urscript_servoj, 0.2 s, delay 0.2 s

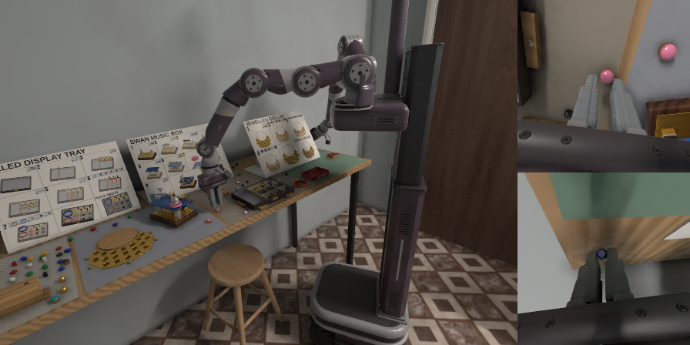R joints 58 49 84 32 121 37 -163, 390 -491 31, 71 -15 -69, 21 98 -1, 11. L joints 24 95 -20 70 1 36 -52, 524 387 36, -1 -1 -100, 46 89 -1, 18. Torso joints 894. Base. Camera -18 1133 497, 40 -84 -36, -91 -40 -7
servoj([1.0061, 0.8531, 1.4659, 0.5585, 2.1170, 0.6495, -2.8373]) # right
rq_move(225) # right
servoj([0.4106, 1.6571, -0.3526, 1.2211, 0.0155, 0.6245, -0.9066]) # left
rq_move(206) # left
set_torso([0.894])
set_base([0.000, 0.000, 0.0000])

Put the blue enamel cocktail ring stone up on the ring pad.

servoj([1.1011, 0.4919, 1.5308, 0.8976, 1.8452, 0.5714, -2.8278]) # right
rq_move(255) # right
servoj([0.4105, 1.6272, -0.2645, 1.1657, 0.0155, 0.6216, -0.9065]) # left
set_torso([0.899])
